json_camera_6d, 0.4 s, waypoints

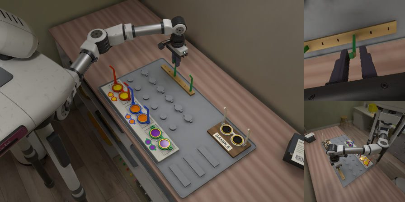R 121 -194 1503, 1 64 76, -56 -63 54, 20. Base. Camera 1134, -1 -65 -76
{"arm": {"position": [0.121, -0.194, 1.503], "rotation": [-0.829, 0.432, -0.356, -0.560, -0.631, 0.538], "gripper": 0.020}, "base": [0.000, 0.000, 0.000]}

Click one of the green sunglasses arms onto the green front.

{"arm": {"position": [0.121, -0.176, 1.524], "rotation": [-0.828, 0.430, -0.360, -0.561, -0.629, 0.539], "gripper": 0.020}, "base": [0.000, 0.000, 0.000]}
